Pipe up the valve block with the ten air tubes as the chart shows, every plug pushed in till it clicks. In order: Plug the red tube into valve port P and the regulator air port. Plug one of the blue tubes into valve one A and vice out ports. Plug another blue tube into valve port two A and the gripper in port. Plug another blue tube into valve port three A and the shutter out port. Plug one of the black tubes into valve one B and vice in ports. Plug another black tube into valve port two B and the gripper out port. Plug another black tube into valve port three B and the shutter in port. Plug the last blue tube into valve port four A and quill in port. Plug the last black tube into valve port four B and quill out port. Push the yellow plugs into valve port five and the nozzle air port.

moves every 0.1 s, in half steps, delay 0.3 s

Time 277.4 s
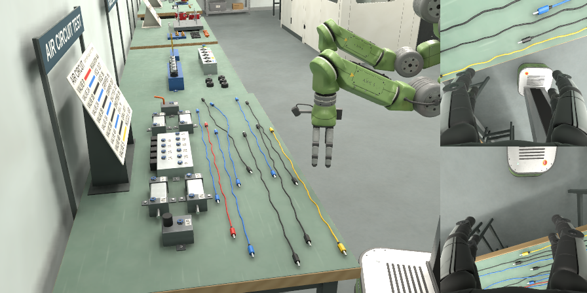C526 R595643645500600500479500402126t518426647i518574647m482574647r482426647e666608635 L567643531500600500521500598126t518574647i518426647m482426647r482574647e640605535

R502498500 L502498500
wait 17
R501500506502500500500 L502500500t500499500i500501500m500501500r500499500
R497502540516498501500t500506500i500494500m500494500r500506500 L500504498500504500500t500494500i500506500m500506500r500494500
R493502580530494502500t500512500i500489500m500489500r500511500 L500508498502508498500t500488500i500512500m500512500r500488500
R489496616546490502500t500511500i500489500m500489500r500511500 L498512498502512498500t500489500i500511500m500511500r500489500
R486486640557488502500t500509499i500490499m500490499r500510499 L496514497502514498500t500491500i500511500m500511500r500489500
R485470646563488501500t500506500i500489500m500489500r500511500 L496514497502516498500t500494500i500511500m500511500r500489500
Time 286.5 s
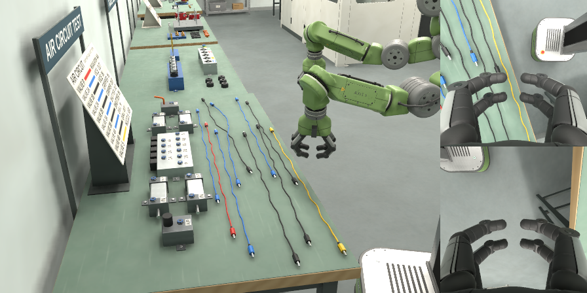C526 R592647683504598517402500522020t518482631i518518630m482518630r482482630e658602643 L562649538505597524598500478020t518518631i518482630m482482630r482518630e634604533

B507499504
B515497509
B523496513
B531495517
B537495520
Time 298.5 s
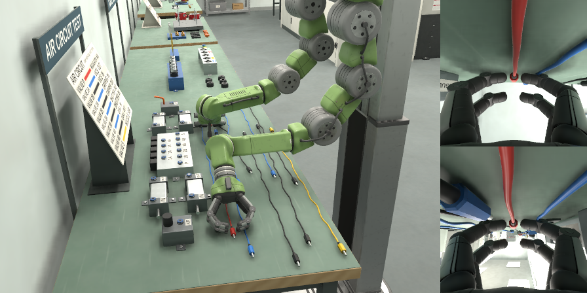C526 R481673667498557582400500498020t518482630i518518630m482518630r482482630e554621639 L499673478510558419599501512020t518518630i518482630m482482630r482518630e569628544

Li500500501
Ri500499500
Rt500499500
Rt500502500i500497500m500497500r500503500 Lt500498500i500503500m500503500r500497500
R502504502t500505500i500495500m500495500r500505500 L504504501t500495500i500505500m500505500r500495500
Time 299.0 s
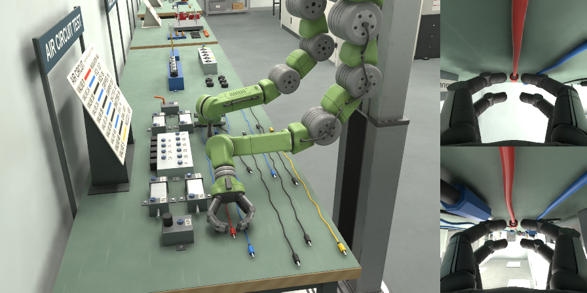C526 R482673667498557582400500498020t518482631i518518630m482518630r482482630e554620639 L499673478510558419599501512020t518518630i518482630m482482630r482518630e568628543

R502502502 L504502499
Ri500495500m500495500r500505500 Li500505500m500505500r500495500
R502502502t500503500i500495500m500495500r500505500 Lt500497500i500505500m500505500r500495500
Rt500504500i500495500m500495500r500505500 Lt500497500m500505500r500495500
Rt500501500i500498500m500495500r500505500 Lt500501500i500499500m500505500r500495500
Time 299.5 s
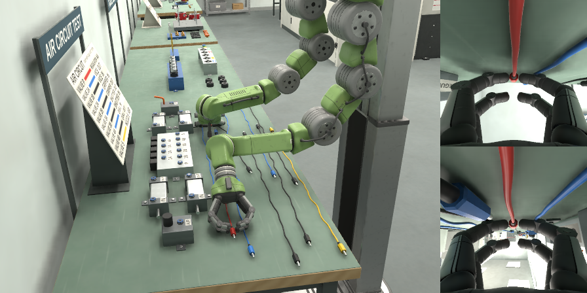C526 R481673667498557582400500498013t518486631i518515631m482514630r482486630e554621639 L500673478510558419599500512012t518514630i518486630m482486630r482514630e569628544

Rt500499499i500500499m500495500r500505500 Lt500502500m500505500r500495500
Rm500495500r500505500 Lm500505500r500495500
Rm500495500r500505500 Lm500505500r500495500
Rm500494499r500506499 Lm500506499r500494499
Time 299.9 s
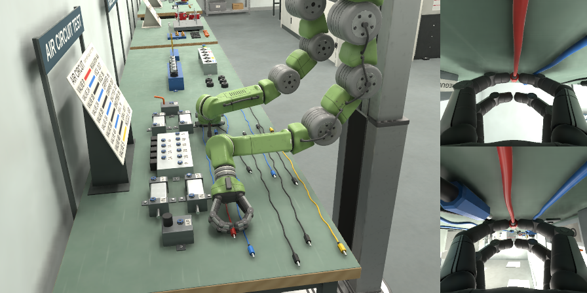C526 R481673667498557582400500498010t518487631i518513631m482508631r482492631e554621639 L499673478510558419599500512011t518514630i518487630m482492631r482508631e569628544

Rt500501500m500498498r500502498 Lt500499500m500502498r500498498
Rt500509497i500489495m500487491r500513491 Lt500491496i500511494m500512491r500488491
R502494500t500515491i500479487m500478482r500522482 L504494503t500485491i500521486m500522482r500478482
R502486500t500519487i500473480m500472476r500528476 L502486502t500481488i500526481m500527476r500473476
R502480500 L500480502t500484489i500524483m500526479r500474479
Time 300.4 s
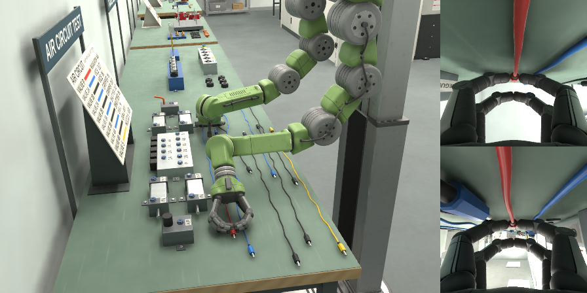C526 R481673667498557582400500498011t518486630i518513630m482506632r482494632e554621639 L499673478510558419599500512012t518515630i518487630m482494632r482506632e569628544

R502482498 L502480502t500487493i500520488m500521485r500479485
R502486498 L502484502t501491495i500515492m500515490r500485490
R502488500i500473480 L502490502t501492496i500513493m500514492r500486492
R502494500 L502494500
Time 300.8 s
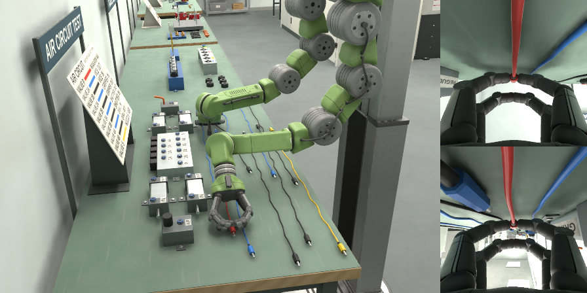C526 R481670667498557582400500498008t518489630i518513630m482505630r482495630e555620639 L499671478510558419599500512008t518512629i518488630m482495630r482505630e569628544

Lr500486491
hold
hold
R501488496 L501492504
